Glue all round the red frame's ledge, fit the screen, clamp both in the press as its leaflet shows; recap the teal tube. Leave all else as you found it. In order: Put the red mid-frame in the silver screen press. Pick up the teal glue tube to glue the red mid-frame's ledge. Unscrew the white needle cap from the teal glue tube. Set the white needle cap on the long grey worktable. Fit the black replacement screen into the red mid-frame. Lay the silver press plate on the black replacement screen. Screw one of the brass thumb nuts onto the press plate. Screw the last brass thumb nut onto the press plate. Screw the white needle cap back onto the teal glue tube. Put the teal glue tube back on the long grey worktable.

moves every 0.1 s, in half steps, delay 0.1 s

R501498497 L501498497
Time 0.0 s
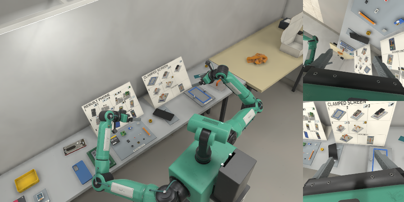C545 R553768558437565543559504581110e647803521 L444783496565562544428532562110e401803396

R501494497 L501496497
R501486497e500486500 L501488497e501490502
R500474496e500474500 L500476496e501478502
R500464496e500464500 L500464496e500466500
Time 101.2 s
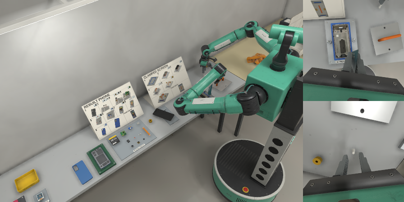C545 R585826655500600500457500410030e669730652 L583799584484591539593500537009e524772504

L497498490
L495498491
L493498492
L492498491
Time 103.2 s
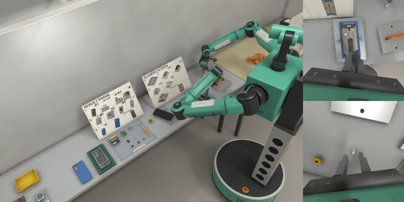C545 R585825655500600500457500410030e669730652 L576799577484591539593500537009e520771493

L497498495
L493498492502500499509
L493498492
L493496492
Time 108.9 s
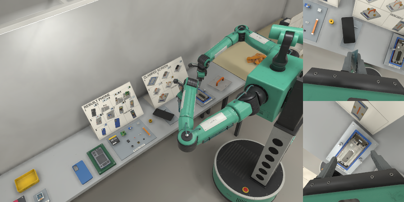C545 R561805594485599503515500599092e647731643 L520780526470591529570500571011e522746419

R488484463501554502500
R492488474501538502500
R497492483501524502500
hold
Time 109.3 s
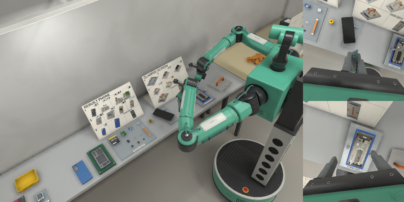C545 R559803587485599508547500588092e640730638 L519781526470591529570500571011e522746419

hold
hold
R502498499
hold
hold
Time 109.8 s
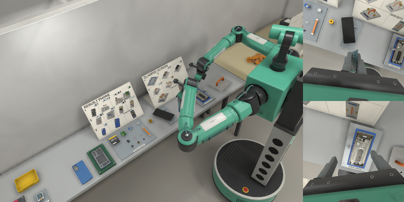C545 R559802587485599509549500587092e639729637 L520780526470591529570500571011e522746419

R504498500
R505498502 L505496502
Re500498500
hold
hold
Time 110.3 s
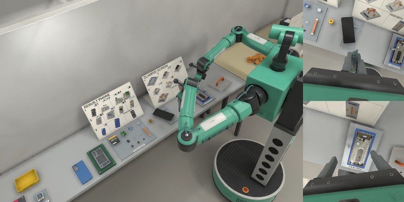C545 R559802587485599509549500587092e639729637 L520780526470591529570500571011e522746420

hold
B501503500
B502510500
B504521500
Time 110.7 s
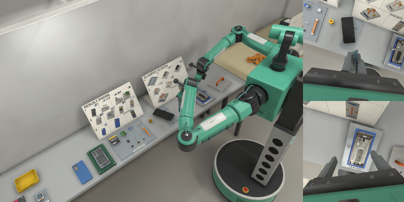C545 R559802587485599509549500587092e639729637 L520780526470591529570500571011e521746419

B506532500
R497500495500502500500 B508542500
B510551500
R501498497500500500500 B512557500
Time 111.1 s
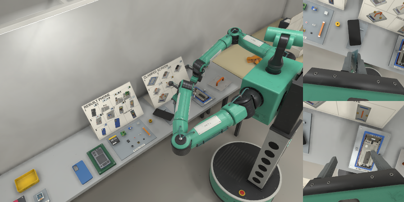C545 R548802580485598509550500587092e628729630 L509780519470591529570501572011e511746412

B513562500
B513564500
B513565500
B512564500
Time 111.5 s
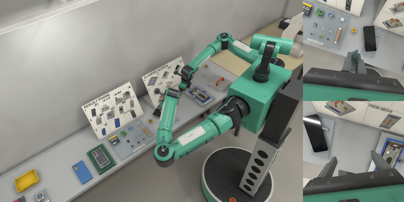C545 R526802565485599508550500587092e606729615 L487780504470591529570500571011e489746397

B512561500
B511555500
B510548500
B508539500
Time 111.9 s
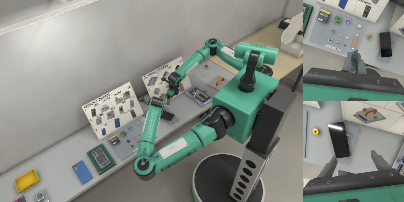C545 R506802551485599509550500587092e584729600 L467780490470591529570500571011e467746382

R505498502 B506529500
B503519500
hold
hold
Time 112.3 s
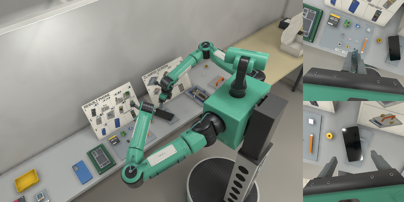C545 R492802542485599509550500587092e573729593 L453780481470591529570500571011e455746375

hold
hold
hold
hold
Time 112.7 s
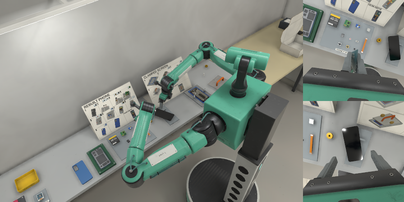C545 R493802542485599508550500587092e573729592 L454780481470591529570501571011e455746375

hold
hold
hold
hold
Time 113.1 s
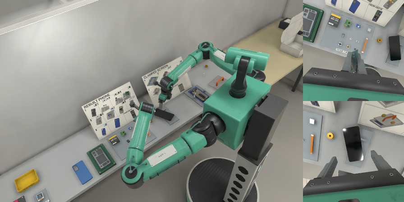C545 R492802541485599509550500587092e573729592 L453780481470591529570500571011e455746374

R501522497
R498546497
R498558497
R499552498
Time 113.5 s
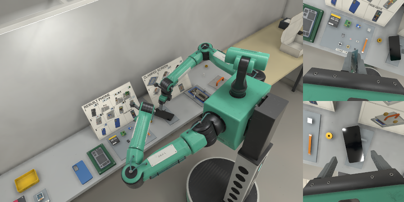C545 R492807541485599509550500587092e572732592 L453780481470591529570500571011e455746374

R500532500
hold
hold
hold
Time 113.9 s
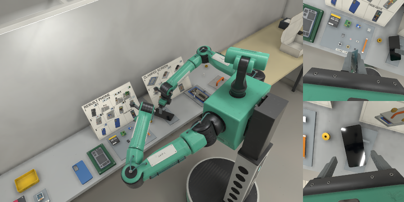C545 R491815541485599508550500587092e571737591 L453780481470591529570500571011e455746374

R508510498
R511524496
R518542495
R521554493
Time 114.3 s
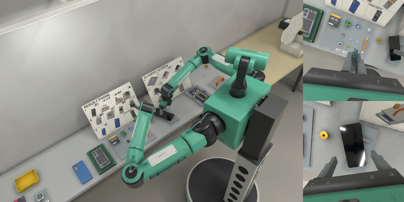C545 R493819541485599509550500587092e571738591 L453780481470591529570500571011e455746374

R520556491
R515550494
R510538497
R506526499e494512494
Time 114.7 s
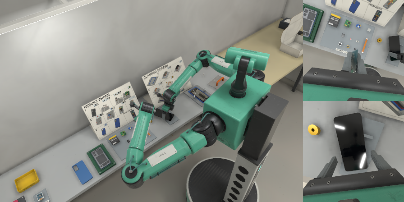C545 R496829539485599509550500587092e571745591 L453780481470591529570500571011e455746374

R504512500
hold
hold
R502498499
R502498499500500500497
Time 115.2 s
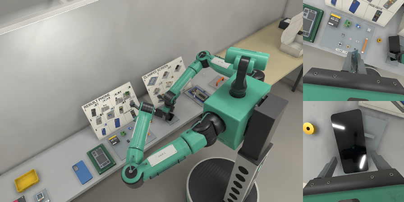C545 R496833539485599509550500587092e571746590 L453780481470591529570500571011e455746374

hold
R503498501501500502497
hold
R503498501500500500497
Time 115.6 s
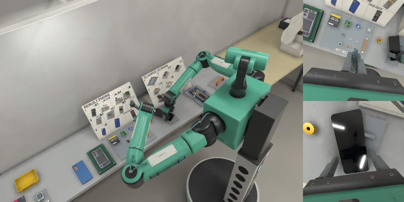C545 R496833539485599509550500587086e571746590 L453780481470591529570500571011e455746374

hold
R502498499500500500497
hold
R503498501500500500497
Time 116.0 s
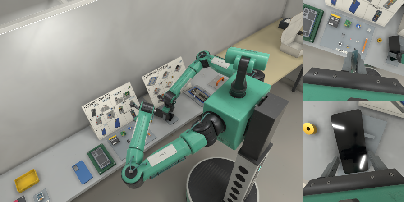C545 R496833539485598509550500587080e571746590 L453780481470591529570500571011e455746374

hold
R503498501500500500497
hold
R502498499500500500497
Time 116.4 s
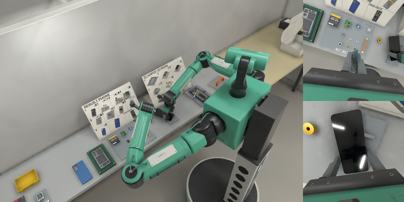C545 R496833539485599509550500587074e571746590 L453780481470591529570500571011e455746374

hold
R502498499500500500497
hold
R504496500
R503484501
